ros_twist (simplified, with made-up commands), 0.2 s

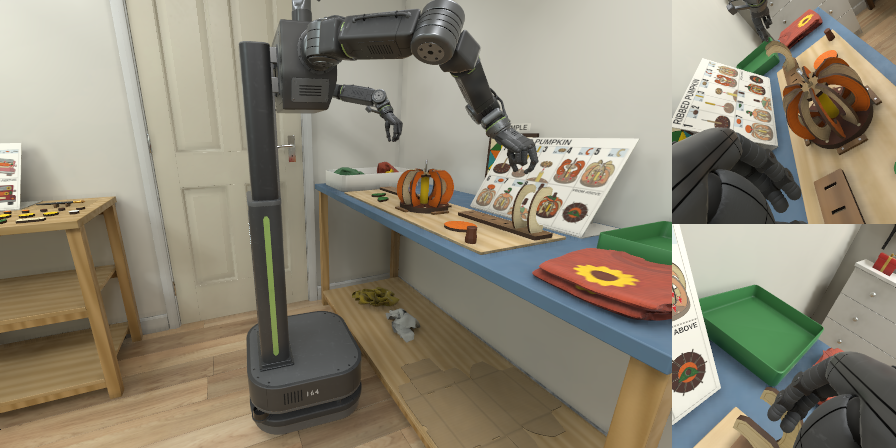R 577 -419 988, 30 8 -95, 26 -96 0, 20, tips 12 23 104, 20 56 106, 6 56 105, -9 34 55, -18 32 50. L 486 212 1061, 0 0 -100, -33 94 0, 14, tips 13 -26 105, 20 -53 105, 5 -53 105, -8 -34 56, -18 -33 50. Base. Camera -162 -1119 1088, 26 92 -28, 96 -28 -1

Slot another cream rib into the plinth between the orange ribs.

right_twist: {linear: {x: -0.025, y: -0.051, z: -0.033}, angular: {x: 0.01, y: -0.01, z: -0.42}}
right_gripper: {position: 0.020}
right_thumb: {thumb_x: 0.000, thumb_y: 0.000, thumb_z: 0.000}
right_index: {index_x: 0.000, index_y: 0.000, index_z: 0.000}
right_middle: {middle_x: 0.000, middle_y: 0.000, middle_z: 0.000}
right_ring: {ring_x: 0.000, ring_y: 0.000, ring_z: 0.000}
right_little: {little_x: 0.000, little_y: 0.000, little_z: 0.000}
left_twist: {linear: {x: 0.000, y: 0.000, z: 0.000}, angular: {x: 0.00, y: 0.00, z: 0.00}}
left_gripper: {position: 0.015}
left_thumb: {thumb_x: 0.000, thumb_y: 0.000, thumb_z: 0.000}
left_index: {index_x: 0.000, index_y: 0.000, index_z: 0.000}
left_middle: {middle_x: 0.000, middle_y: 0.000, middle_z: 0.000}
left_ring: {ring_x: 0.000, ring_y: 0.000, ring_z: 0.000}
left_little: {little_x: 0.000, little_y: 0.000, little_z: 0.000}
cmd_vel: {linear: {x: 0.000, y: 0.000}, angular: {z: 0.00}}
